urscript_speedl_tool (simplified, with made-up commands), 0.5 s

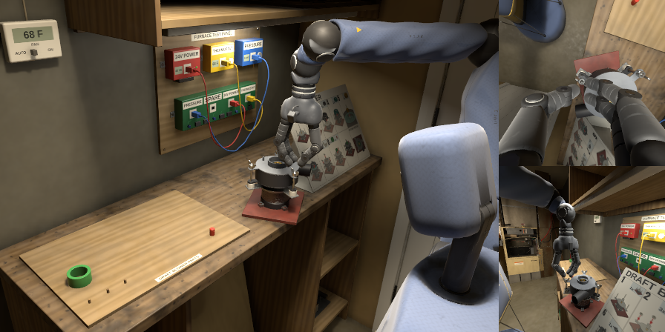R 148 466 1060, -1 100 0, -87 -1 49, 8, tips 0 -15 176, 15 15 178, -15 15 178. Base. Camera 654, 2 42 91, 100 -4 0

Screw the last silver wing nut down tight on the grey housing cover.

speedl(in_tool([0.009, -0.001, -0.001, 0.00, 0.01, -1.75]), a=5)
rq_move(240)
set_thumb([0.000, 0.000, 0.000])
set_index([0.000, 0.000, 0.000])
set_middle([0.000, 0.000, 0.000])
set_base([0.000, 0.000, 0.000])
